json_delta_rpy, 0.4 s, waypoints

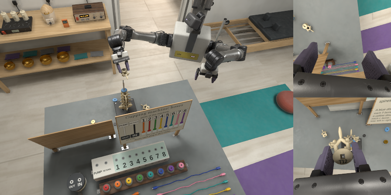R 623 -419 412, 58 41 -71, 57 -82 -1, 40. L 560 80 393, 0 0 -100, 0 100 0, 94. Base. Camera 1340 -191 1258, -54 -5 -84, -18 98 5

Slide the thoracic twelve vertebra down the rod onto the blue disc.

{"right": {"position": {"x": 49.9, "y": 5.2, "z": 2.0}, "rotation": {"roll": -0.2, "pitch": -0.4, "yaw": -8.3}, "grip": 0.31}, "left": {"position": {"x": 0.1, "y": 0.9, "z": 0.4}}, "base": {"forward": -0.3, "left": -0.1, "turn_left": 0.0}}
